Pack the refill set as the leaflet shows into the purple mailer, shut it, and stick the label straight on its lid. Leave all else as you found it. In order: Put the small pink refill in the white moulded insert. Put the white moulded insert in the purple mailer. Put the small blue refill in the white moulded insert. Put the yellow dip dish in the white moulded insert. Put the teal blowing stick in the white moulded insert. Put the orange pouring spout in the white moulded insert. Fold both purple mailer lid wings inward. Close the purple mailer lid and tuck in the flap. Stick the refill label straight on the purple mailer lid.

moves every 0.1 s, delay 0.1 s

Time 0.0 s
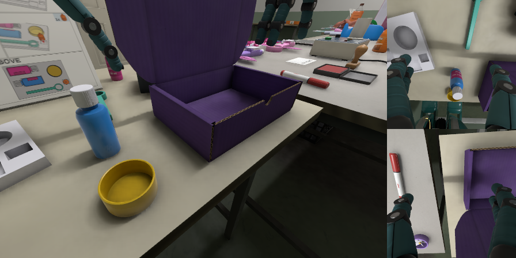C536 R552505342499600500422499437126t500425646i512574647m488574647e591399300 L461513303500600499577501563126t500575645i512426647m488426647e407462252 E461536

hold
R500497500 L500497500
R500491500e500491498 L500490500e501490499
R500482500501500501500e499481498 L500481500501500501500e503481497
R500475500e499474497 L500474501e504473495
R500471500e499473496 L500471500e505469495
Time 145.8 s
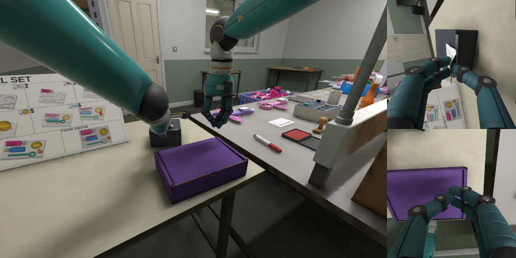C525 R522545363496600506589500545000t500496644i512504646m488505646e573460310 L480551371492556583505583445000t500506645i512492646m488493647e459473269 E480525

L506480493501498500500t500496498
L513482485500496500500
L518486477499494500500
L521491472500493500500
L522496470500493500500t500495498
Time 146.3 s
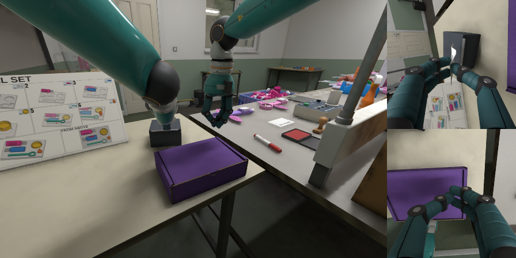C525 R522545363496600506589500545000t500496644i512504646m488505646e573460310 L484542367488555583508583445000t500506645i512492646m488493646e458463269 E480525

L523501469500493500500t500494498i500506497m500505498
L523503470500493500500t500496499i500505498m500504499
L524506471500493500500
L525507472500493500500
R494500498 L528508474500493500500t500496498
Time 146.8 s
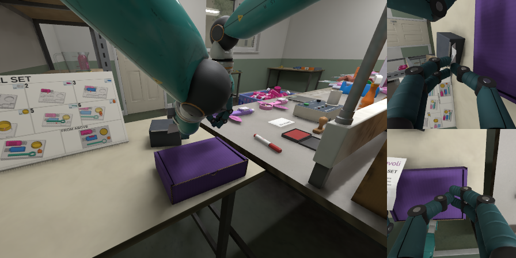C525 R522545363496600506589500545000t500496644i512504646m488505646e573460310 L497541349477555580516584447000t500506645i512492646m488493647e466459268 E480525

R485501494 L530509477501493500500
R478502490 L528511482501494500500
R474502488500501499500t500502500i500498499 L526513486500494500500
R474502488 L518510492
R475502489e482497499
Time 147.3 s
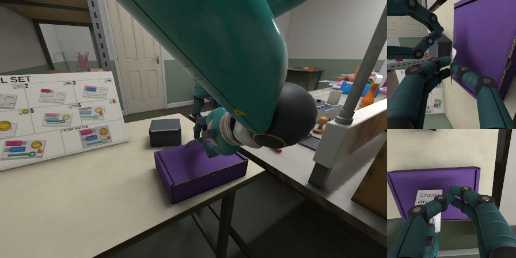C525 R513545359497600506589500545000t500496644i512504646m488505646e568460310 L512546338467554577522584450000t500506645i512492646m488493647e481467266 E480525

R478501490i500499500
R481501491t500501500m500501500 L500500500
R488501495
Rt500500499
R499500500i500499499
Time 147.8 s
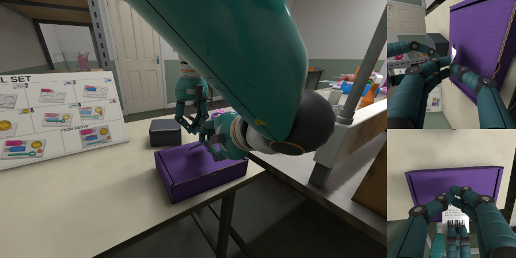C525 R503546354498600506589500545000t500497645i512505647m488506646e560460309 L514547337467554577522584450000t500506645i512492646m488493647e483468266 E480525

Rm500499500
Rt500501499i500499499
L498500504499500502500
L495500509499501503500
Rt500501500 L494502512499501503500
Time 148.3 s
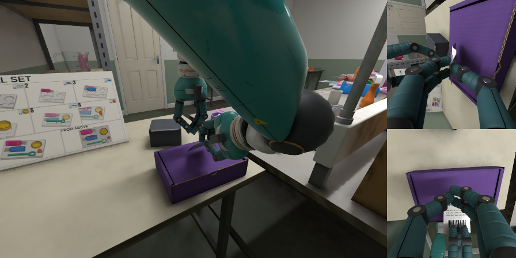C525 R502546354497600506589500545000t500496644i512504646m488506646e560460309 L514547338466554577521584450000t500506645i512492646m488493647e483468265 E480525

L495504512498501503500
L498507507498501502500
L500508501500501501500
R501503498 L501509498
R502507496 L502509496
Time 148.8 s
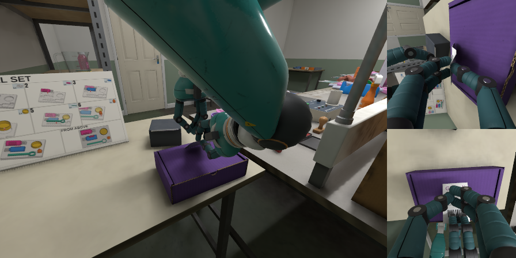C525 R502546354497600506589500545000t500497644i512505646m488506646e560460309 L512550342465555576517584448000t500506645i512492646m488493647e483472265 E480525

R503510495501500500500 L502509495
R502511495 L502509495
R502511495500499500500 L502509496e499511498
R502510495 L502509496e497513499
R501507497 L501506497e498509499
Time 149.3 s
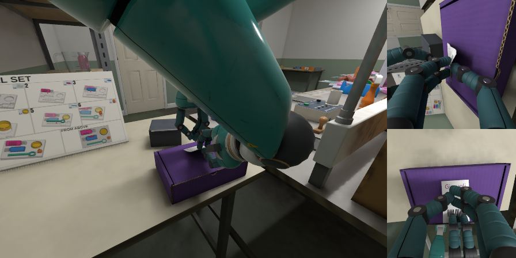C525 R504551352497600507589499545000t500497644i512505646m488506646e561461309 L513555340465554576516584448000t500506645i512492646m488493647e484476264 E480525

Le500504500
hold
hold
R500504500
R500507501 L500500501
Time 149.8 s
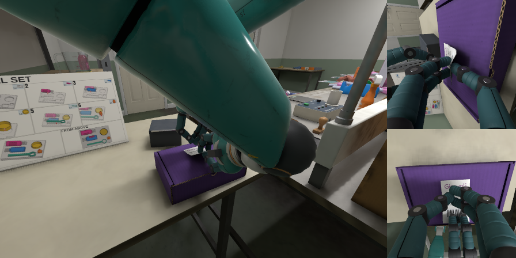C525 R504553351497600507589499545000t500497644i512505646m488506646e561462309 L513557339465554576517584448000t500506645i512492646m488493647e483479264 E480525

R500509501
R500509501 L499500501
R500509501 L499500501
R500508502
R500505501 L500500501
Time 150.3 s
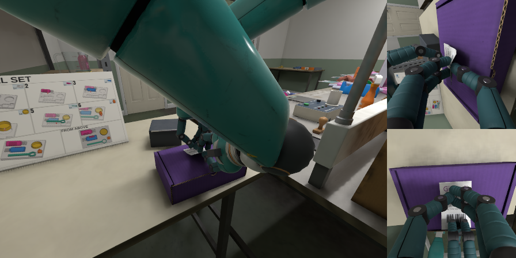C525 R504557352497600507589499545000t500497644i512505646m488506646e560465309 L513557339465554576517584448000t500506645i512492646m488493647e483479264 E480525

hold
hold
hold
R500502500
R500504500
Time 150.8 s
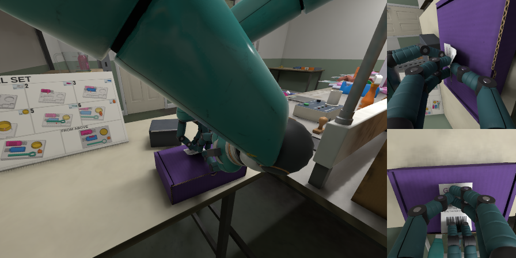C525 R504559352497600507589499545000t500497644i512505646m488506646e560466309 L513557340465554576517584448000t500506645i512492646m488493647e483479264 E480525

R500506500
R500507500
R500506500
Rt500506498i500495498m500497499
Rt500515492i500487494m500490495
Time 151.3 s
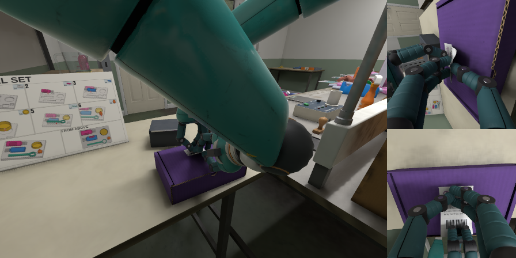C525 R504560352497600507589499545000t500497644i512505646m488505645e559468309 L513557340465554576517584448000t500506645i512492646m488493647e483479264 E480525

Rt500523486i500480490m500483491
Rt500522485i500481489
R500505499i500482490 Lt500498500i500503499m500502499
R500506499m500484492 Lt500499500i500501500m500501500
Rt500519487 Lt500502500i500498500m500498500
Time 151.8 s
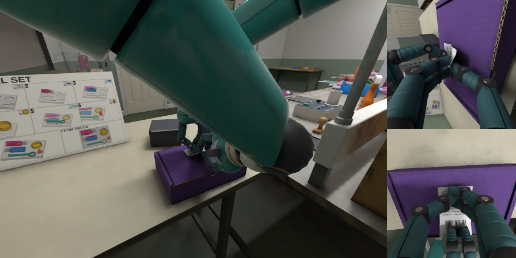C525 R504560353497600507589499545000t500501642i512502645m488503644e559468309 L513557340465554576517584448000t500506645i512492646m488493647e483479264 E480525

R499506498 Lt500503500i500497500m500497500
Lt500505500i500496500m500496500
Lt500508500i500493500m500492500
R499507498 Lt500509500i500496500m500494500
Lt500508500i500497500
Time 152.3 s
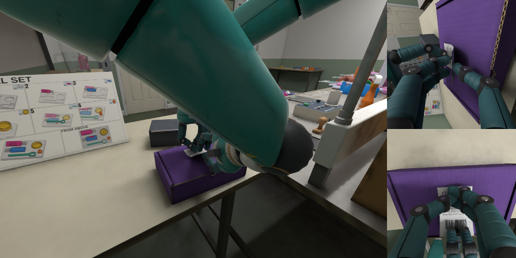C525 R504561353497600507589499545000t500501642i512502645m488503644e559468310 L513557340465554576517584448005t500511645i512488646m488489647e483479264 E480525

R499506498 Lt500506500
hold
hold
hold
L500500499t500499500
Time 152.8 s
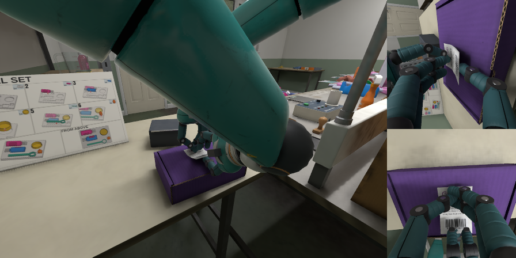C525 R504561353497600507589499545000t500501642i512502645m488503644e559468310 L513557340465554576517584448017t500520645i512485646m488485647e483479264 E480525

L502500495t500498500
L504501492t500497500
L506501489
L508501488t500496499
R500506500 L508500488t500496499
